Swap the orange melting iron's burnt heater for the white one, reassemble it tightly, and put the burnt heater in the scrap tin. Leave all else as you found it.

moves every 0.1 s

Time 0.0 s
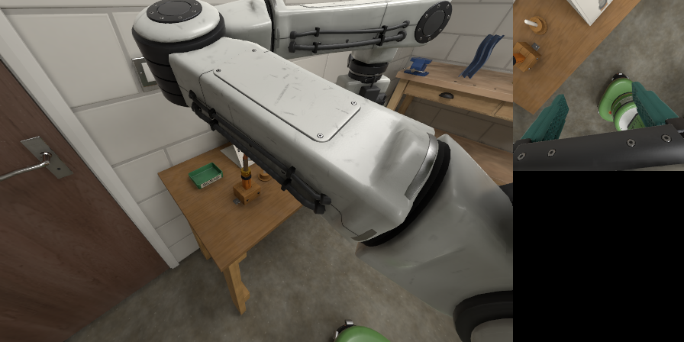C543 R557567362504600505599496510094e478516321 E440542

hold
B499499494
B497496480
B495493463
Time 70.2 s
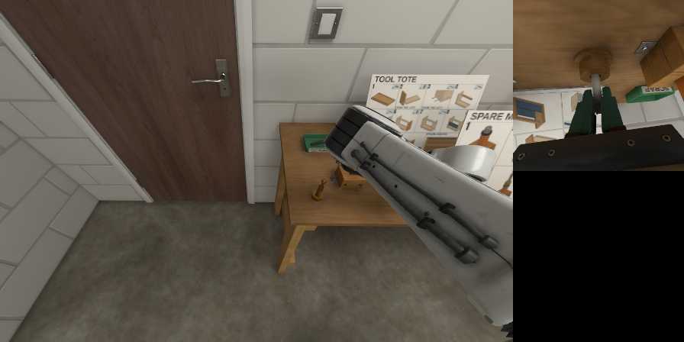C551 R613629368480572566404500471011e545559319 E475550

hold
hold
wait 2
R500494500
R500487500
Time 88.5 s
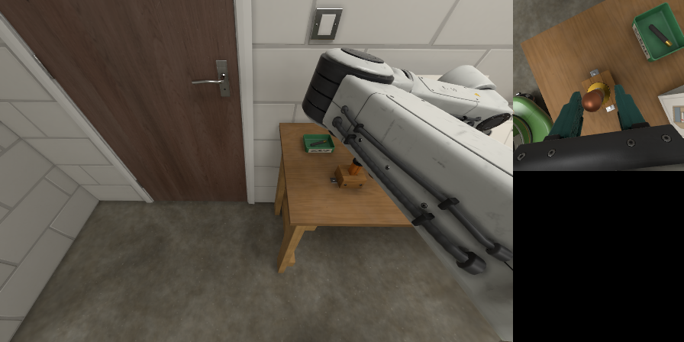C551 R584607358459591509521500598047e531537319 E475550

R498514501500491499500e504500501
R499510500e501500500
R499506500500500499473e499499500
R500501500e497499499
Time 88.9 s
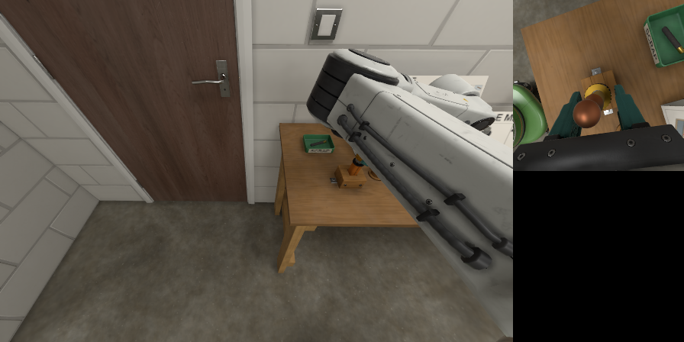C550 R583612359459591505513500599047e532537320 E475550

Re497503499
R500499500
hold
hold
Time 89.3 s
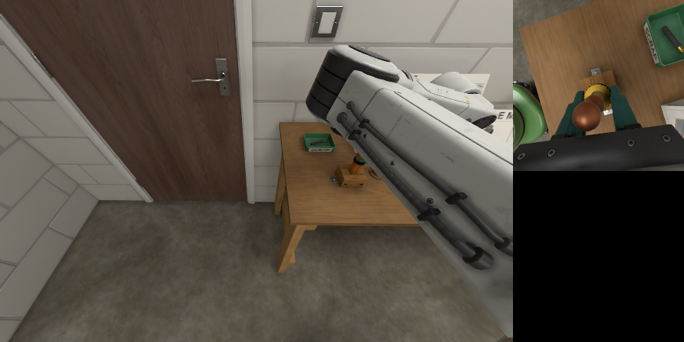C551 R583611358459591506514500599035e531537320 E475550

hold
hold
R500500500500512500500
R500501500500527500500
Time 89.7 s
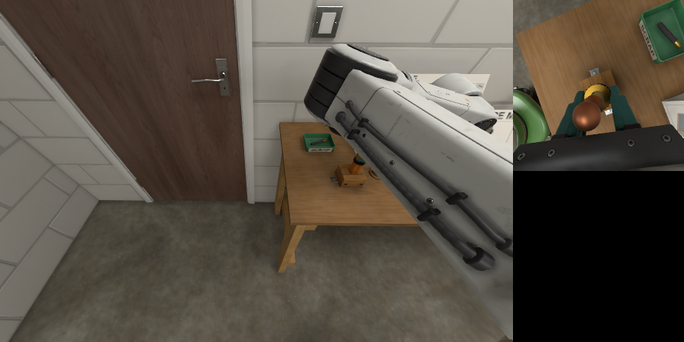C551 R583611359460591508520500598035e531536320 E475550

R499501500500542500500
R499501500500552500500
R499501500499556500500
R500501500499557500500
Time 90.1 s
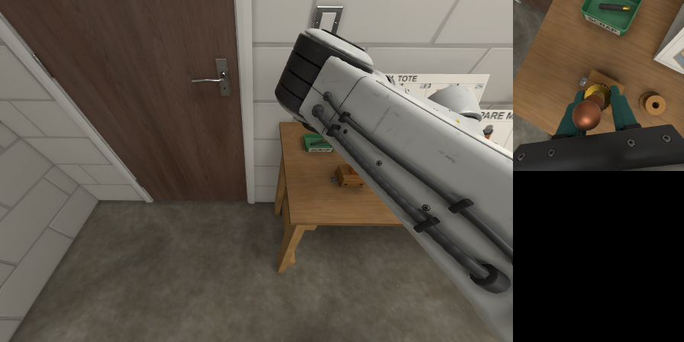C550 R583611359479591535586500551035e519532316 E475550

R500501500499558500500e461487481
R500501500499558500500e465484480
R500501500500556500500
R500501500500553500500e477478483
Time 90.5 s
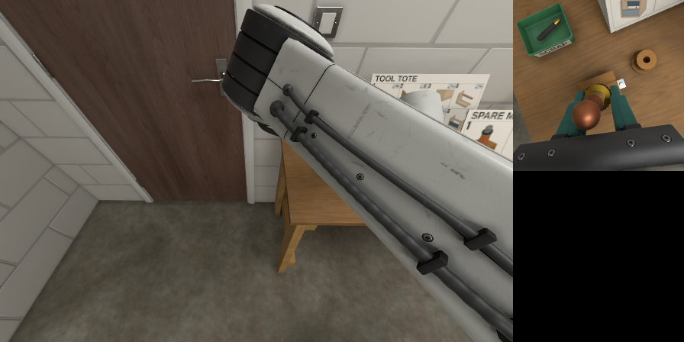C550 R583611359513591539595500469035e504526307 E475550

R500501500500548500500
R500501500500543501500
R500502499499540501500e514462501
R500502499499535501500
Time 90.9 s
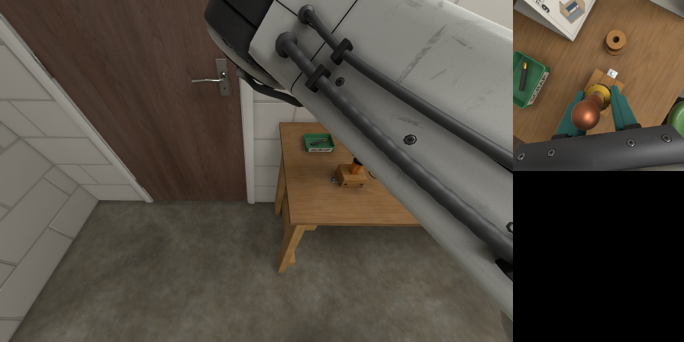C550 R583611359534591523558500418035e503513304 E475550

R500501500500529501500e515481504
R500501500500527501500e499509502
R500501500500527501500e489528501
R500501500500529500500
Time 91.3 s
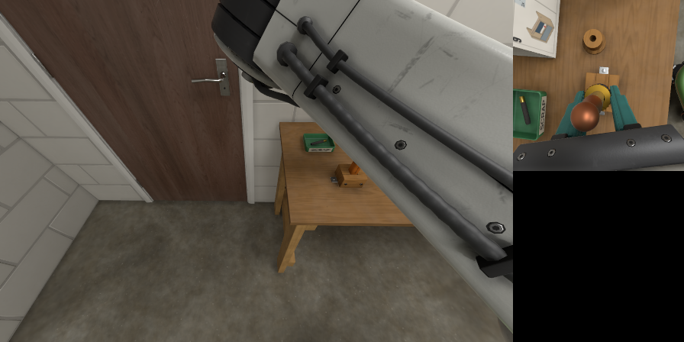C551 R583611358540591508519500402035e504513305 E475550

R501501500500532500500
R501501500500534500500
R501501500500537500500
R500501500500544500500
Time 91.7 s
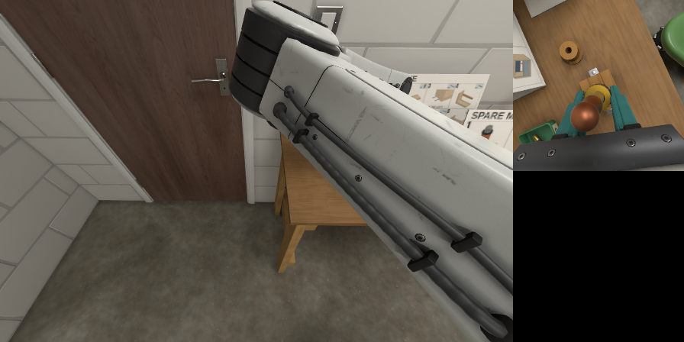C551 R583611359538591486466500406035e505525308 E475550

R500501500500551500500
R500501500500555500500
R500501500501557500500
R500501499501558500500
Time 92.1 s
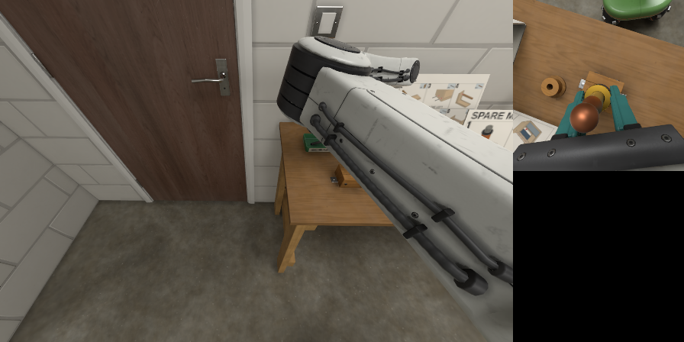C551 R583611358516591462408500462035e519533316 E475550

R500501499500558500500
R500501499500558500500
R500501500500555500500
R500501500500543500500
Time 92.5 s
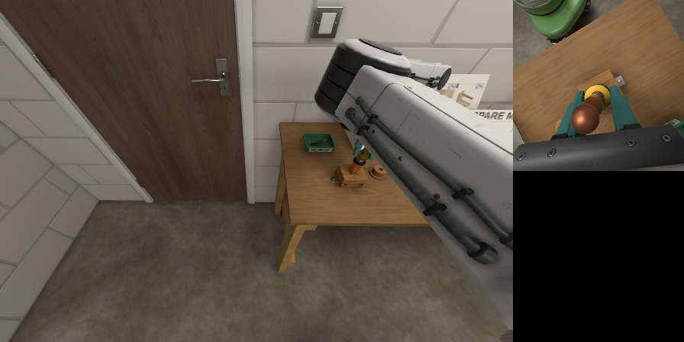C550 R583611359483591463409500542035e535535321 E475550

R500501500500530500512e509496502
R500501500500516500500
hold
R500501500500501500500
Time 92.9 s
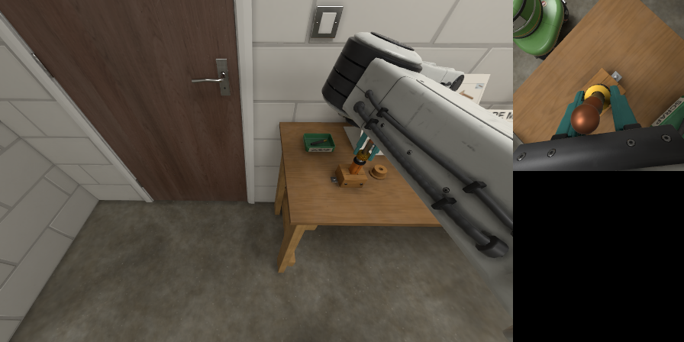C551 R583611359476591467420500560035e537534321 E475550

hold
hold
hold
hold
hold
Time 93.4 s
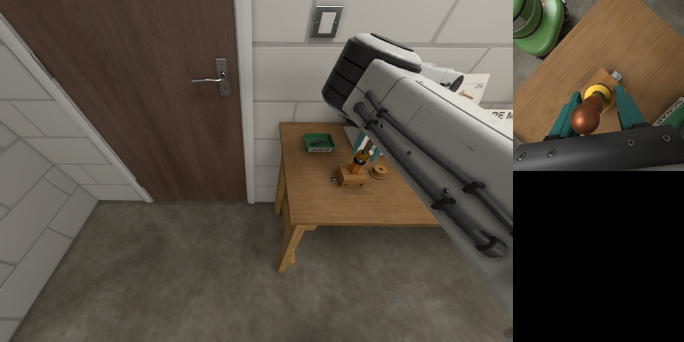C551 R583611359476591467420500560047e537534321 E475550

R500499500500487500500
R500499499500473500500
R499499499500459500500
R500499500500448500500
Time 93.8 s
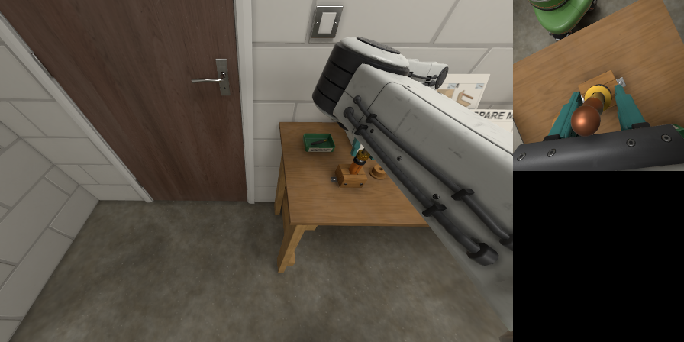C551 R583611358493591460401500517047e534535320 E475550

R500499500500443500500
R500500500500442500500e460494488
R500500500500442499500
R500499500500443499500
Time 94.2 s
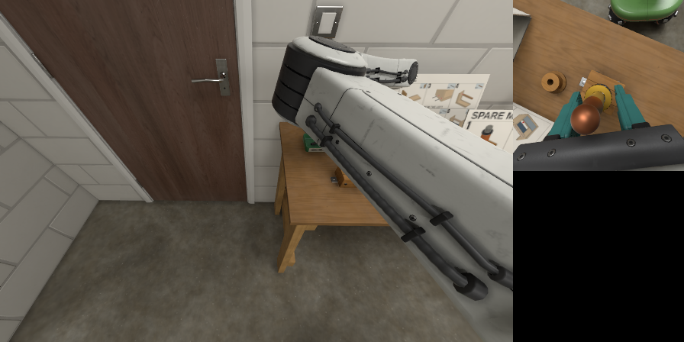C551 R583611359526591469423500436047e518533315 E475550

R500499500500445500500
R500499500500448500500
R500499499500454499500e477474484
R500500499501460499500e490464489
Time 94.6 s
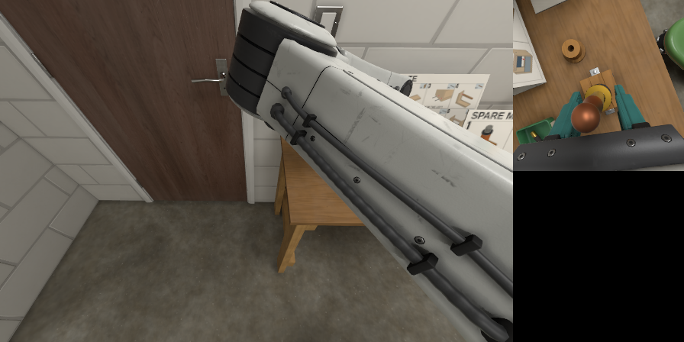C551 R583611359540591494486500401047e504525307 E475550

R500500499500463500500
R499499500500465500500
R500499500500469500500e505475497
R501500499500471500500e496494496
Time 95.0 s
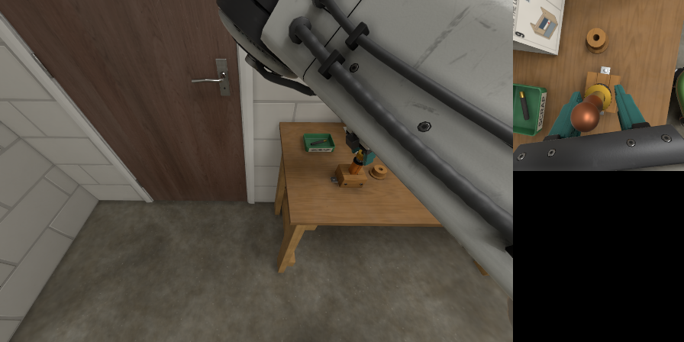C551 R583611359537592514535500406047e505510305 E475550

R500500499500472499500
R500500500500470499500
R500499501500466500500
R500500501501463500500
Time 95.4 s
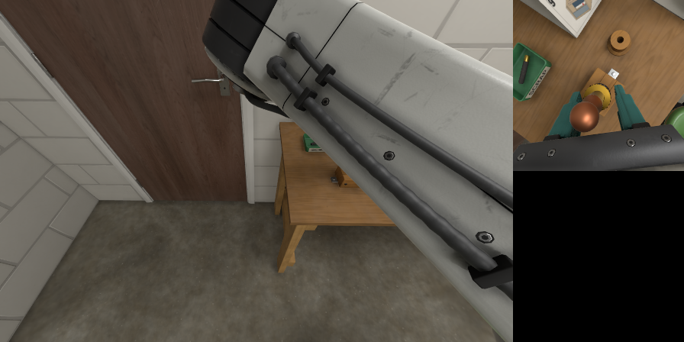C551 R583611358527592530574500433047e501516304 E475550

R500500500501460500500
R500500500500454500500e509526510
R500500501500449500500
R501500501500445500500e530517520
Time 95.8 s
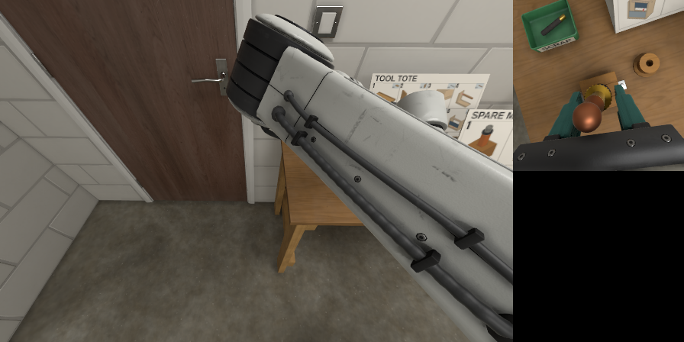C551 R583611359502592540600500497047e504527308 E475550

R500500500500442500500
R500499499500442501500
R500500499500442501500
R501500500500442501500e539511515
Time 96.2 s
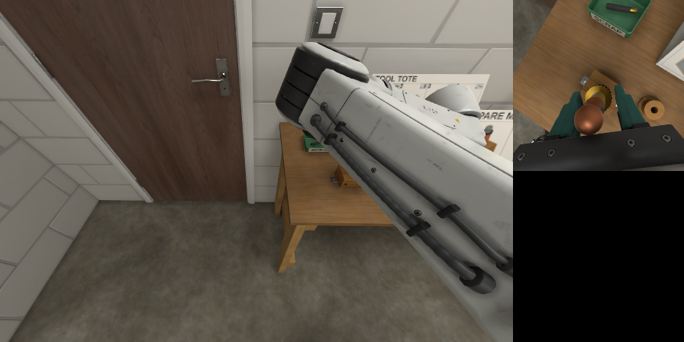C551 R583612359470591528567499574047e520535316 E475550

R501500499500445500500
R501499499500456500500
R500500499499469500473
R500499499499484501500
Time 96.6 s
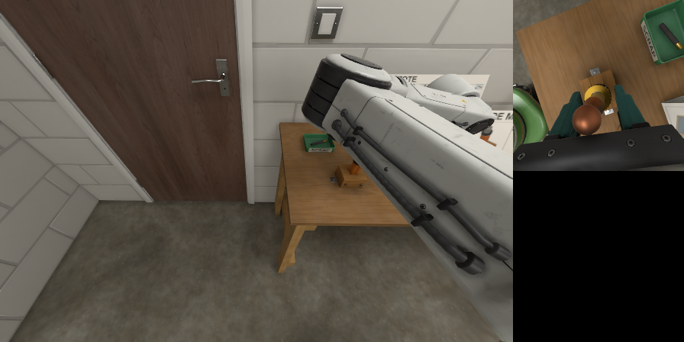C551 R583612359460592506515500599047e530539319 E475550

R500500499500495501500
hold
hold
hold
